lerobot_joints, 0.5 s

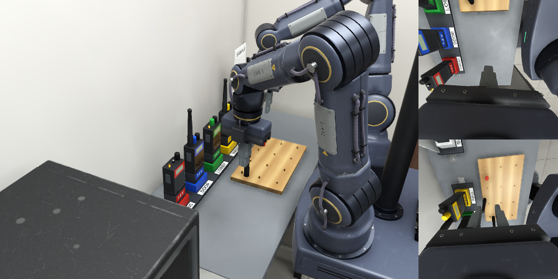R joints -8 12 6 113 -24 62 -64, 380 -186 185, 0 0 -100, -100 0 0, 30. L joints -22 9 7 122 -21 61 125, 315 116 187, 1 0 -100, -99 11 -1, 0. Torso joints 540. Base. Camera 17 915 763, 38 -77 -52, -89 -45 1
{"right_j1.pos": -7.5, "right_j2.pos": 12.0, "right_j3.pos": 6.0, "right_j4.pos": 112.9, "right_j5.pos": -23.6, "right_j6.pos": 61.8, "right_j7.pos": -64.3, "right_grip.pos": 27, "left_j1.pos": -22.2, "left_j2.pos": 8.6, "left_j3.pos": 6.9, "left_j4.pos": 122.2, "left_j5.pos": -21.5, "left_j6.pos": 60.6, "left_j7.pos": 125.1, "left_grip.pos": 0, "t1.pos": 539.9, "forward.pos": 0.0, "left.pos": 0.0, "turn_left.pos": 0.0}

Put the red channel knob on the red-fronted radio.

{"right_j1.pos": 1.3, "right_j2.pos": 19.7, "right_j3.pos": -0.2, "right_j4.pos": 119.3, "right_j5.pos": -29.3, "right_j6.pos": 44.3, "right_j7.pos": -69.8, "right_grip.pos": 27, "left_j1.pos": -28.3, "left_j2.pos": 2.1, "left_j3.pos": 12.2, "left_j4.pos": 134.5, "left_j5.pos": -18.4, "left_j6.pos": 58.1, "left_j7.pos": 132.7, "left_grip.pos": 0, "t1.pos": 540.0, "forward.pos": -0.1, "left.pos": 0.0, "turn_left.pos": 0.0}
